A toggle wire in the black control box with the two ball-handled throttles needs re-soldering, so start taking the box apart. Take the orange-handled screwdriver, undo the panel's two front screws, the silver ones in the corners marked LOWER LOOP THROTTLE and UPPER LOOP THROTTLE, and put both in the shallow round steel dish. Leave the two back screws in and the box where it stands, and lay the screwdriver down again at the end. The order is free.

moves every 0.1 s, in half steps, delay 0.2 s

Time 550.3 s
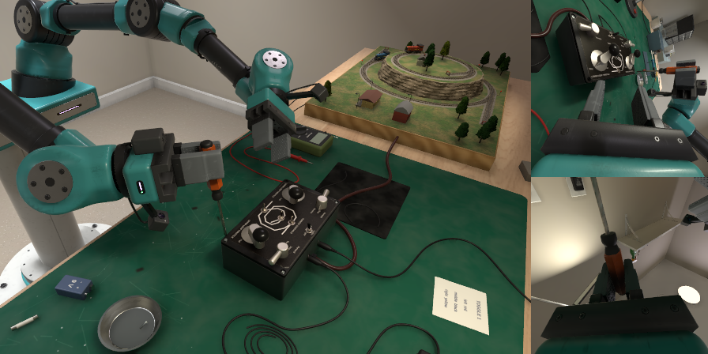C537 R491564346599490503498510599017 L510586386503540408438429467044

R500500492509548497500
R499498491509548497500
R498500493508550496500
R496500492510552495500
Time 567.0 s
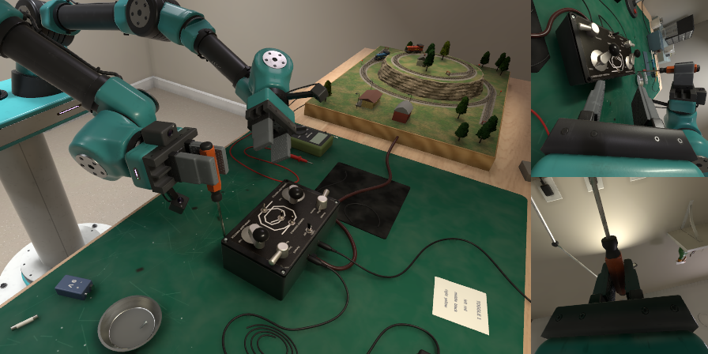C537 R490564343586485451549499587017 L510586386503540408438429467044

R494502492512560495500
R494504494513560493500
R491504495511560493500
R491506495510558495500
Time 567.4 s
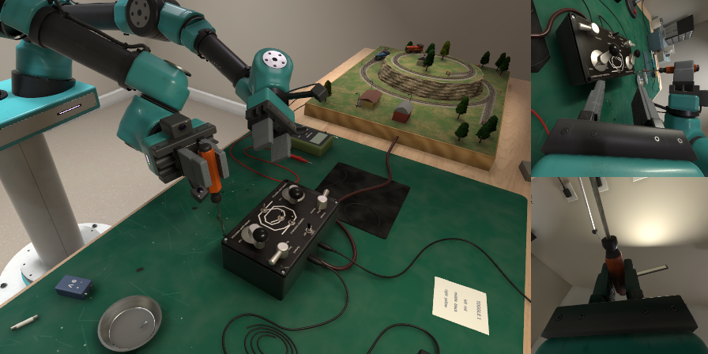C537 R489564341556488418581490557017 L510586386503540408438429467044

R492506498510548495500
R494508500508534496500
R496514501
R498516499
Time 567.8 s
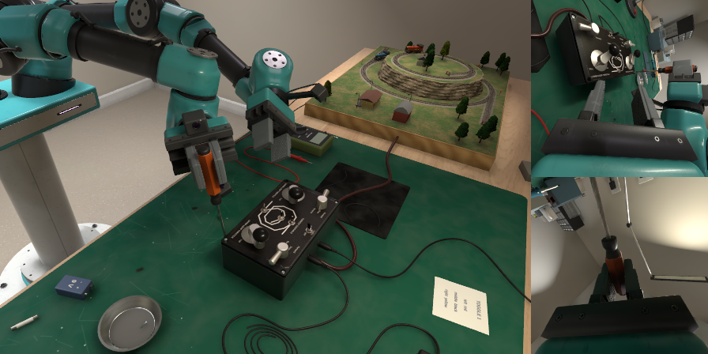C537 R487566341522493403596484523017 L510586386504540408438429467044

hold
hold
R504512499499488504500
R506512500494472505500
R508512500492458504500
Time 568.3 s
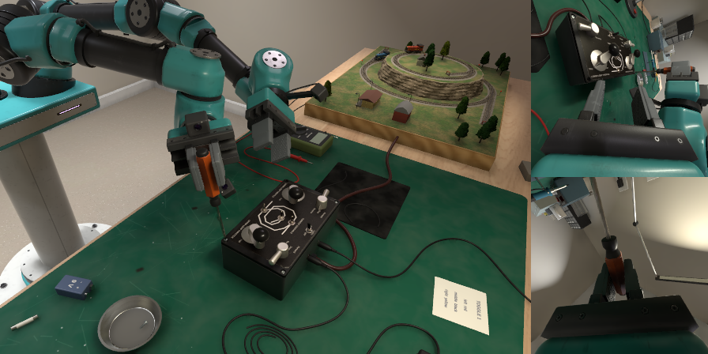C537 R487566341523492403596484524017 L510586386503540408438429467044

R511512504491446508500
R511512505489440509500
R510512507489438509500
R510512507489438509500
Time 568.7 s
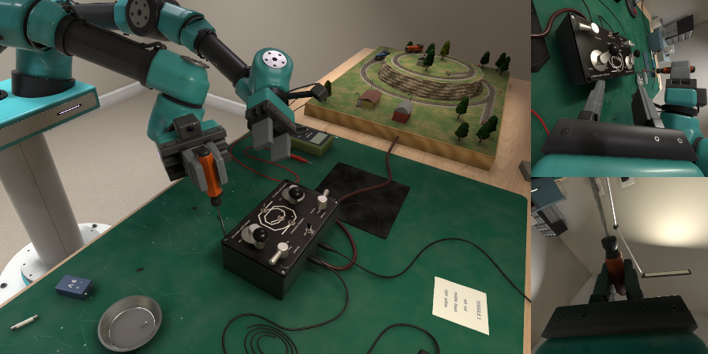C537 R489566341553487416583489555017 L510586386503540408438429467044

R508512509489440509500
R506512508489442509500
R505512510489444509500
R505512512489446507500
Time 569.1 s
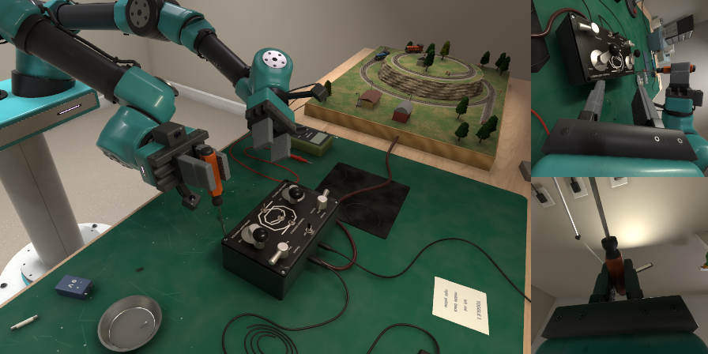C537 R491566343585484449551498586017 L510586386503540408438429467044

R503514511489446507500
R503514511489448507500
R500514513489448507500
R500514513487448507500
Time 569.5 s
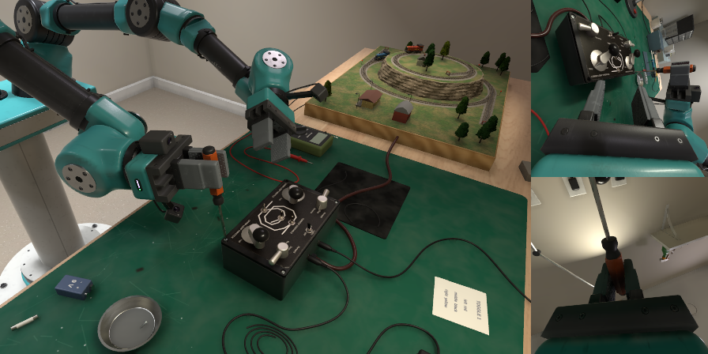C537 R492566345599486491510507599017 L510586386503540408438429467044

R498512512489446507500
R496512511489446507500
R496514511490450505500
R496514507492460504500
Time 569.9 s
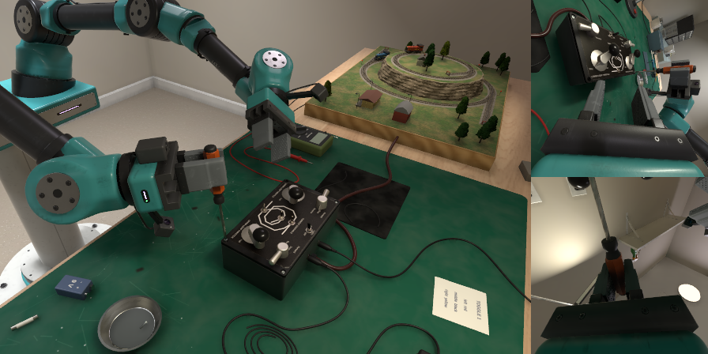C537 R492566347596490525476513596017 L510586386504540408438429467044

R496512505494470505500
R496500505497484503500
R499490504497498501500
R501488498502512501500
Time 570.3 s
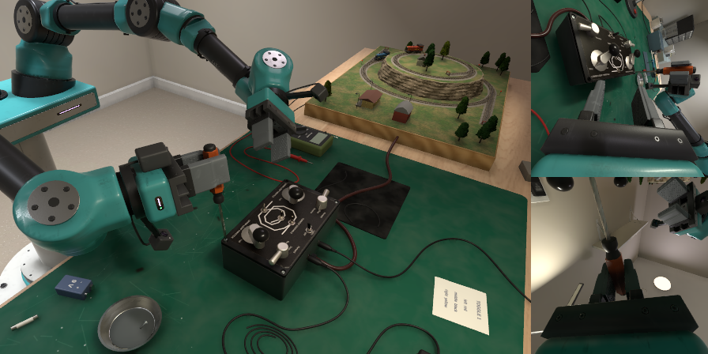C537 R491566349587494550452517586017 L510586386504540408438429467044

R504492495505524497500
R504496493508538496500
R505498491509548497500
R502500492509552499500
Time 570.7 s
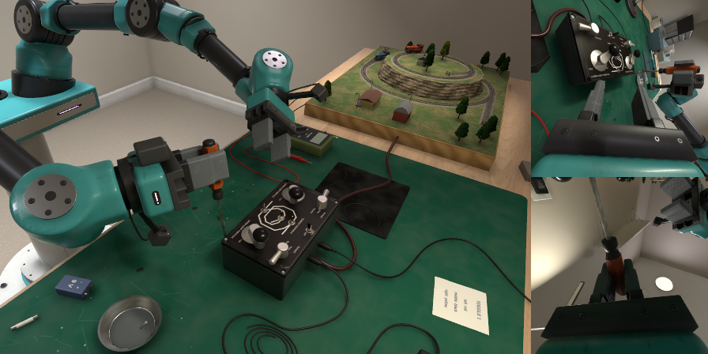C537 R491564348592491539463516592017 L510586386503540408438429467044

R500502492509550499500
R501500490509550497500
R501500490509550497500
R499500491509550497500
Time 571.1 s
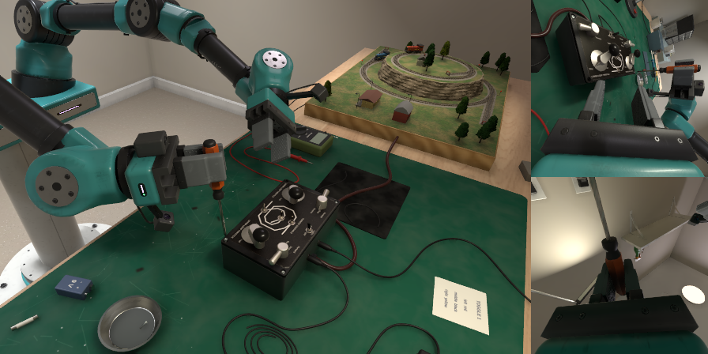C537 R492564346599487502499510600017 L510586386503540408438429467044

R499500491509550497500
R499500491509552497500
R497500491510552495500
R494500492510554495500
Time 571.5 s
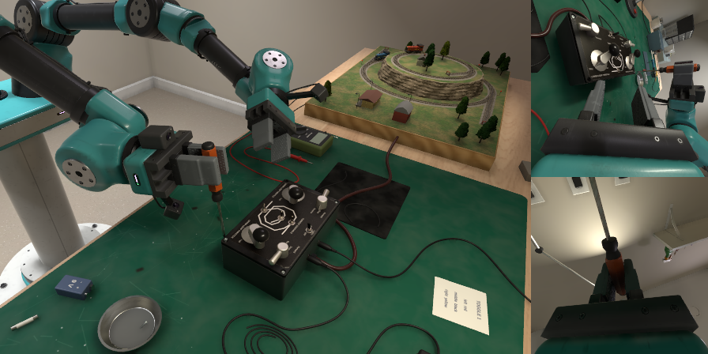C537 R491564344592485464536502593017 L510586386503540408438429467044

R494500492510558495500
R494502492513560493500
R492504491513562493500
R489504495513562493500
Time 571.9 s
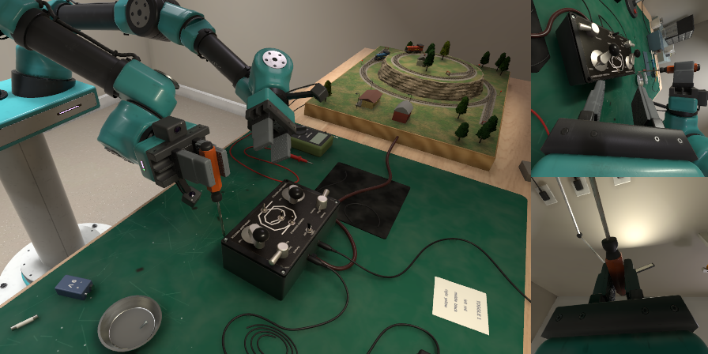C537 R490564341565486425574492566017 L510586386503540408438429467044

R491506495510556495500
R492506498508546496500
R494504500506534495500
R496502501503518497500
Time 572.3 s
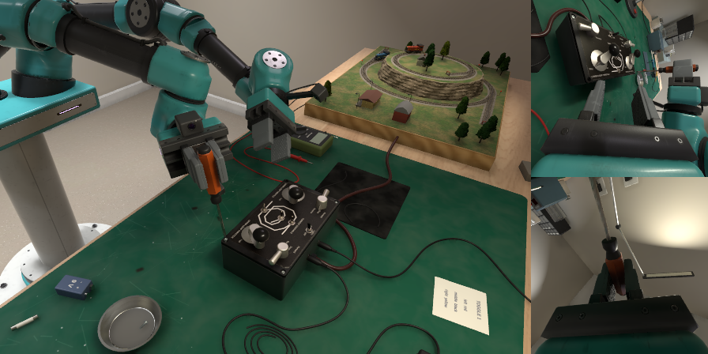C537 R488565340533491406593486534017 L510586386504540408438429467044

hold
hold
hold
R501508498
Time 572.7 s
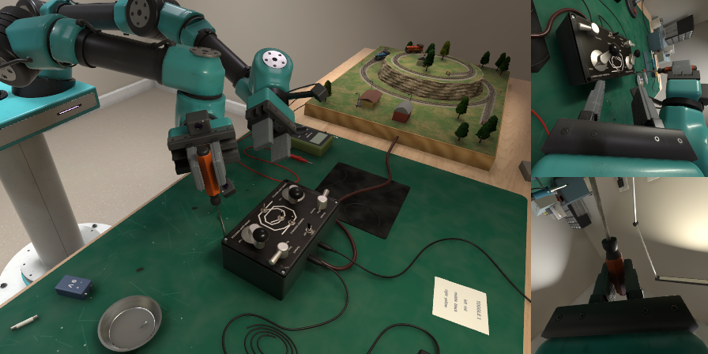C537 R487566340521493403596484522017 L510586386503540408438429467044

R501516498
R500512500
hold
hold
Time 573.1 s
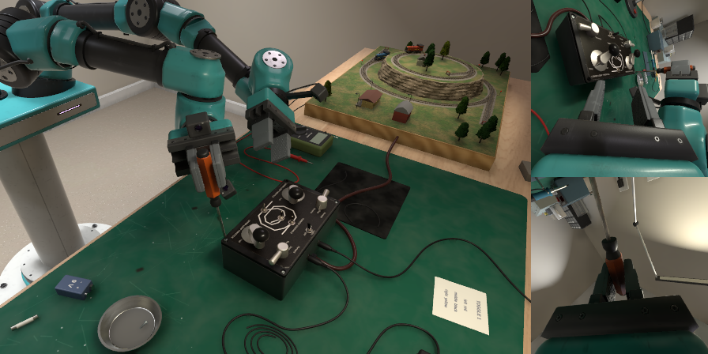C537 R487566340521492403596483522017 L510586386503540408438429467044

hold
hold
hold
R504512499499486504500
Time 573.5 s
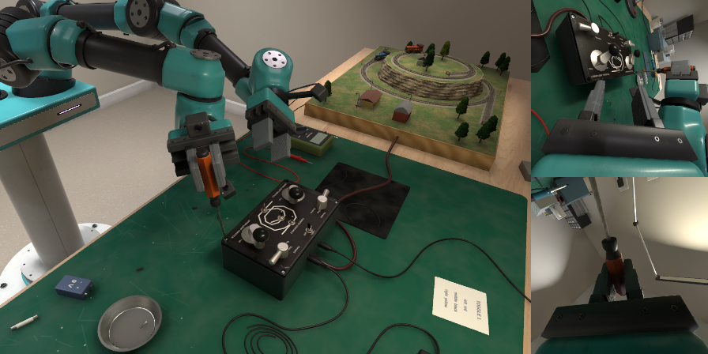C537 R487566340521492403596483522017 L510586386503540408438429467044

R508512500494468505500
R510510501492452506500
R513510504489442507500
R513510506489438509500
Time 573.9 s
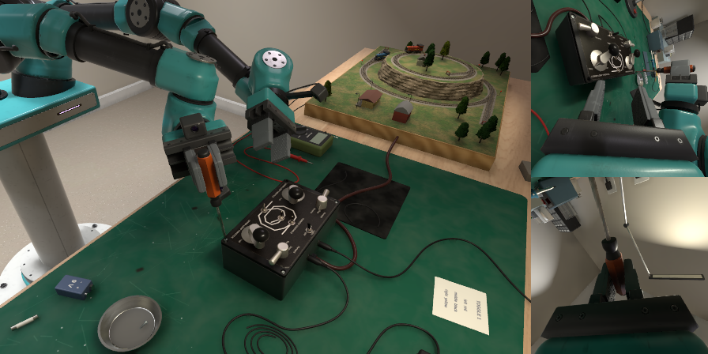C537 R488566340541489410589486543017 L510586386503540408438429467044

R512510508489438509500
R510512509489438509500
R509512511487440508500
R507512511489442507500
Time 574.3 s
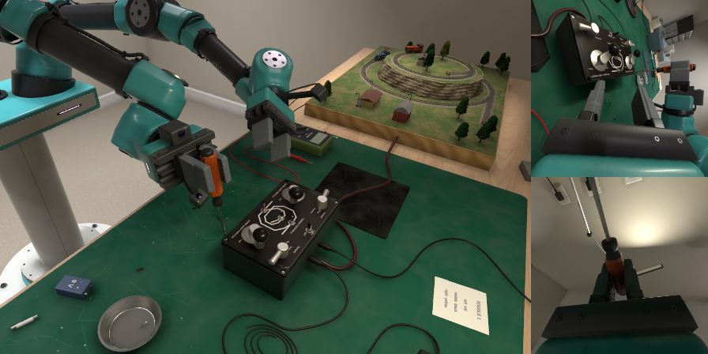C537 R491566342577485438562495579017 L510586386503540408438429467044

R505512512489446507500
R505512512489448507500
R503512511489450507500
R503512511489450507500
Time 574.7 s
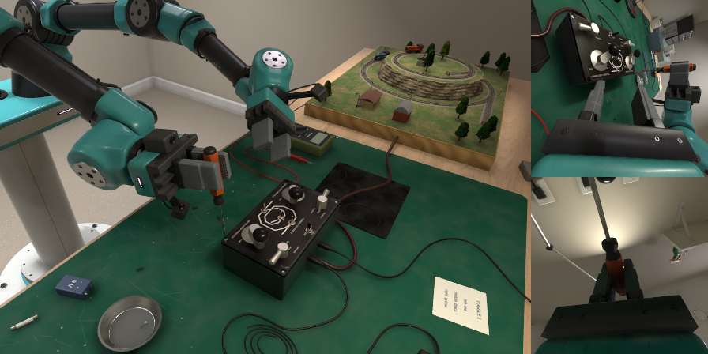C537 R492566344595485475526504596017 L510586386504540408438429467044

R502512513489450507500
R500512513489450507500
R498512512489448507500
R496512511490450505500
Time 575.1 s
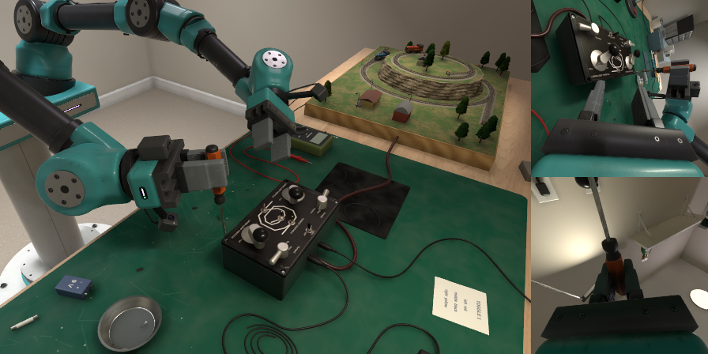C537 R492566347598489516485512598017 L510586386504540408438429467044

R497512510490452505500
R498512508492460504500
R496512507493472502500
R496504505495484503500
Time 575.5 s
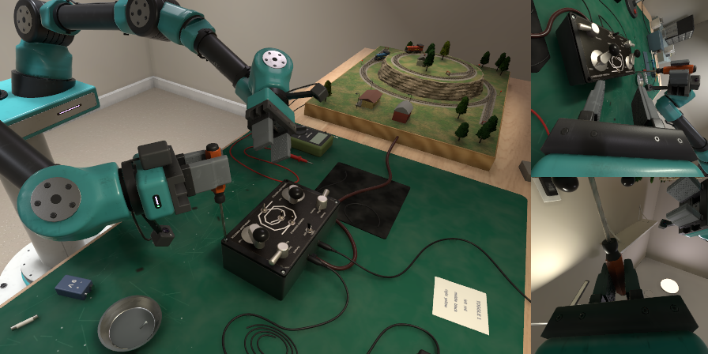C537 R492566349590493544458516589017 L510586386504540408438429467044

R499492502
R500486500502504501500
R503488499503516497500
R504494495506530495500
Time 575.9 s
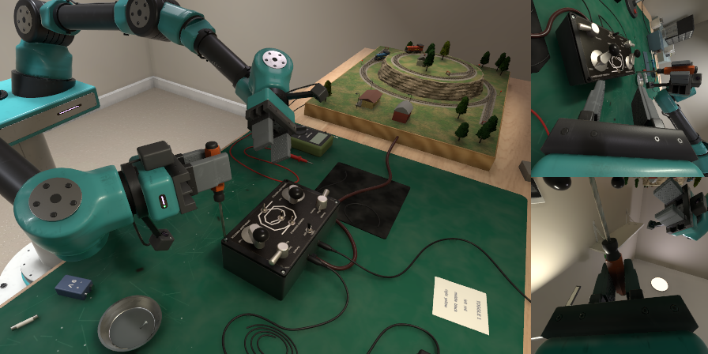C537 R491565349587495549453517587017 L510586386503540408438429467044

R505498491508544496500
R504498489509550497500
R503498490509550499500
R501500490509548499500
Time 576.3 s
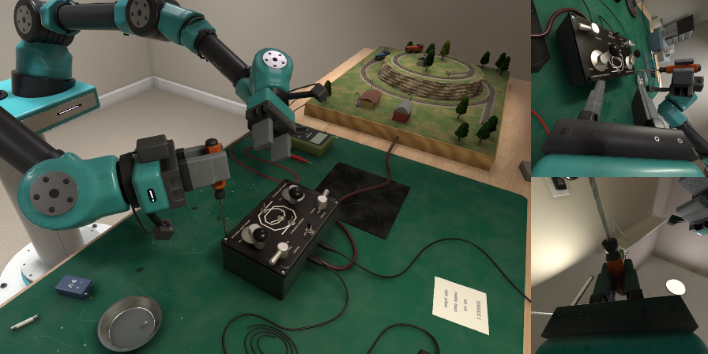C537 R492564347598488517485512598017 L510586386503540408438429467044

R501500490509550497500
R499500489509550497500
R499498491508550496500
R499500489509550497500
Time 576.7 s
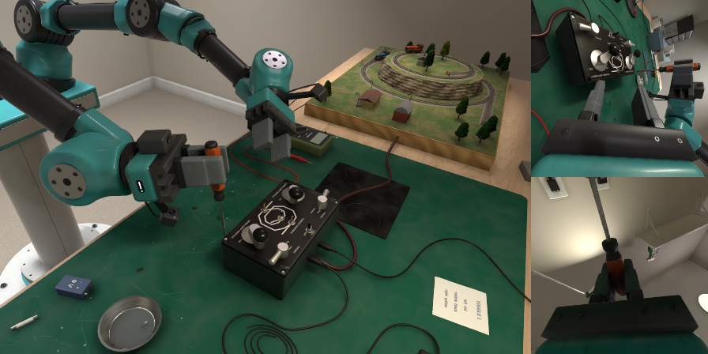C537 R492564345598486484517506598017 L510586386503540408438429467044

R499500489510550495500
R497500491510552495500
R495500490510554495500
R492498491510556495500
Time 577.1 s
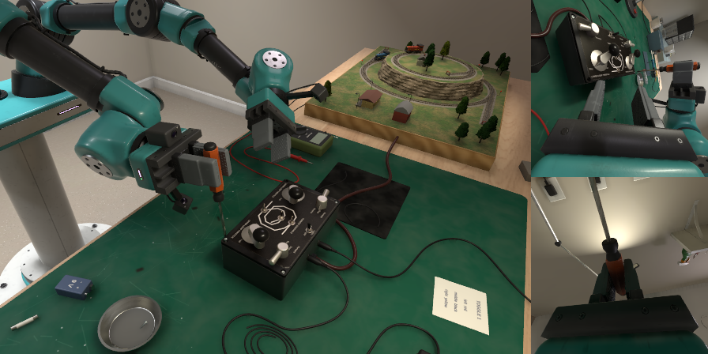C537 R491564342585485449552498586017 L510586386503540408438429467044

R490502491512562495500
R490504491513566493500
R490506493513564493500
R489506496510554495500
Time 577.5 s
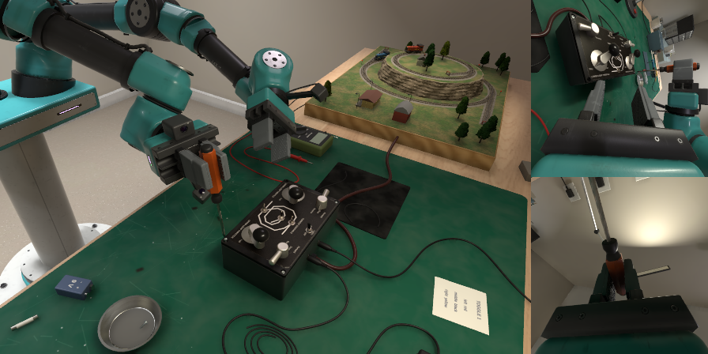C537 R489565340553488416583490554017 L510586386503540408438429467044

R492506500508540496500
R496512501503522497500
R498516499
hold
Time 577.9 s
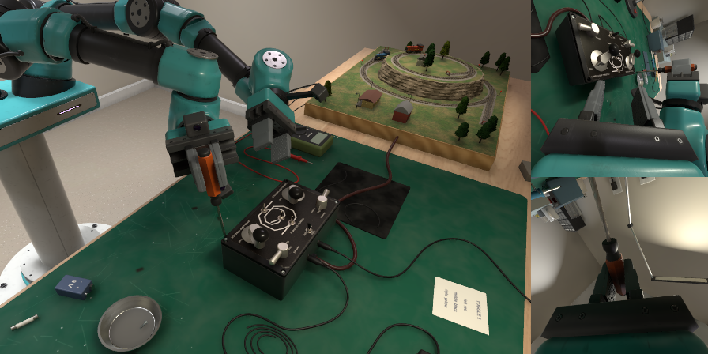C537 R488567340524492403595484525017 L510586386504540408438429467044

hold
hold
hold
hold
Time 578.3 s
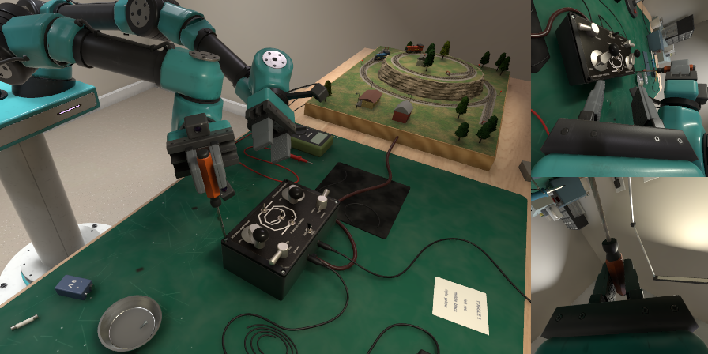C537 R488566340524492403595484525017 L510586386503540408438429467044

hold
R504512499499488502500
R508512500497474503500
R510510501492458506500
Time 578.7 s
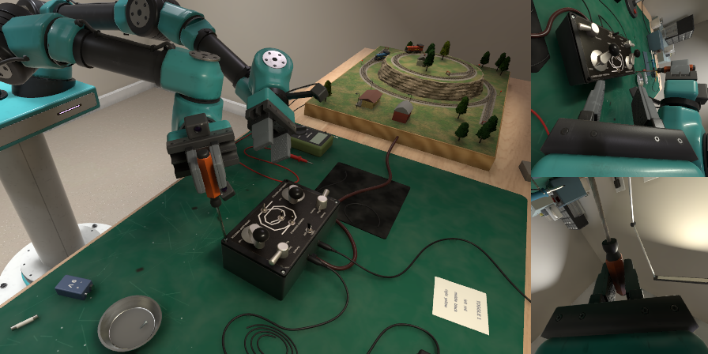C537 R488566340527491404595484528017 L510586386503540408438429467044

R511510504489446507500
R513510506489440507500
R512510508489440507500
R510510509489438509500
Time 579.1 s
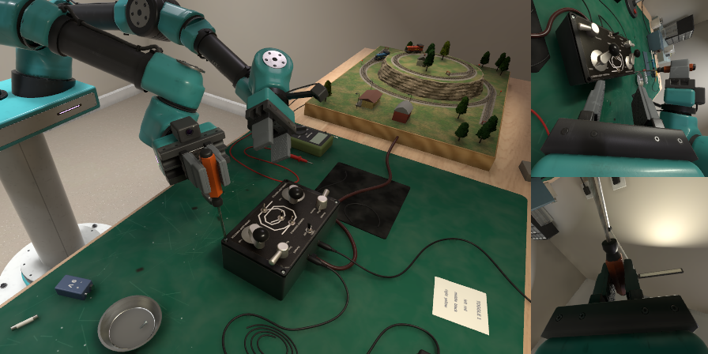C537 R490566341564486424575491565017 L510586386503540408438429467044

R509512511489440509500
R507512511489442507500
R507512513489444507500
R505512512489448507500
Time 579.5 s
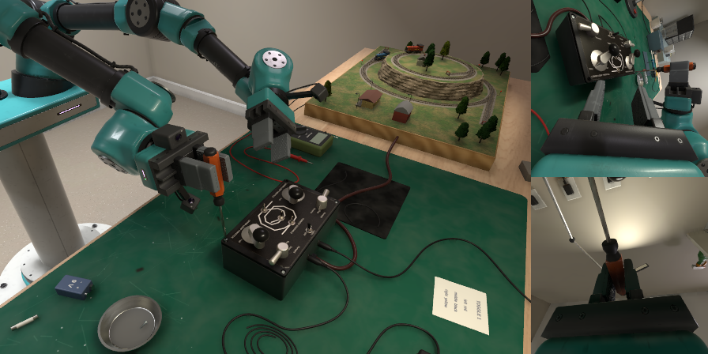C537 R492566343588484455546499589017 L510586386504540408438429467044

R505512512489448507500
R502512513489448507500
R500512513489450507500
R500512513490450505500
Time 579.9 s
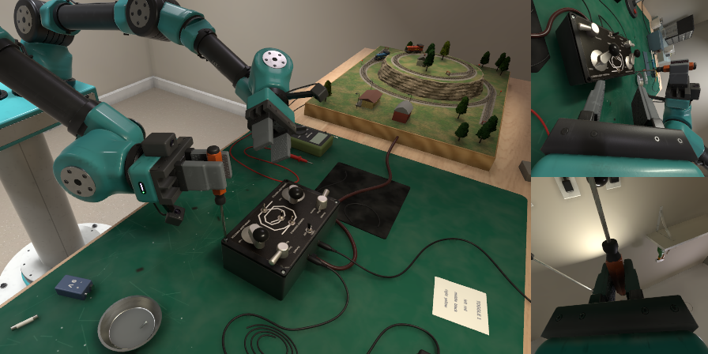C537 R493566345599486491510507599017 L510586386504540408438429467044

R498512512490448505500
R496512513490448505500
R496512511490450505500
R497512510490458505500
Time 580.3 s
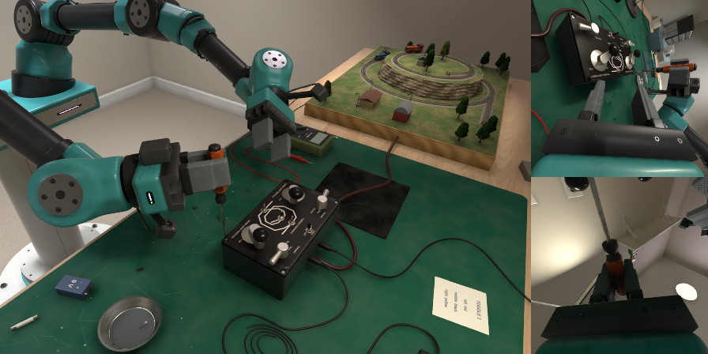C537 R493567348594491532469515594017 L510586386504540408438429467044

R496512507493470502500
R496506505496482501500
R497494503
R500488500500502500500
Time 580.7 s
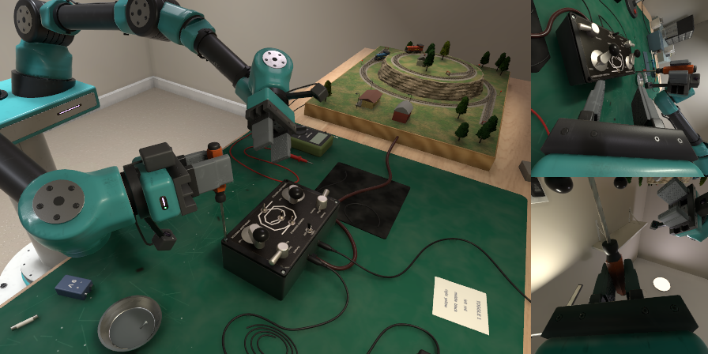C537 R492567349587494550452518586017 L510586386504540408438429467044

R503488499502514501500
R504494495506528500500
R503494490508540496500
R504500489509548497500
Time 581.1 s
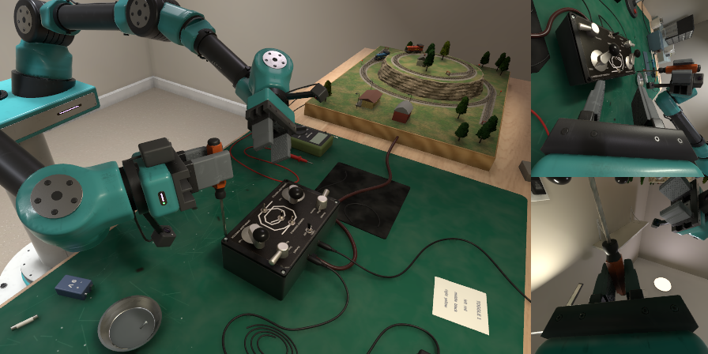C537 R492564349591492540461516591017 L510586386503540408438429467044

R503500490509550497500
R501502490509550497500
R500502487509550497500
R500500487509550499500
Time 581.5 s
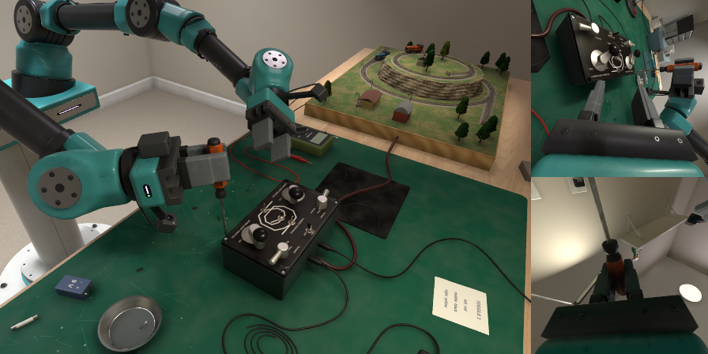C537 R493564346599486500501509600017 L510586386503540408438429467044

R499498489509548497500
R499500491509548497500
R497500489509550497500
R497500489510552495500
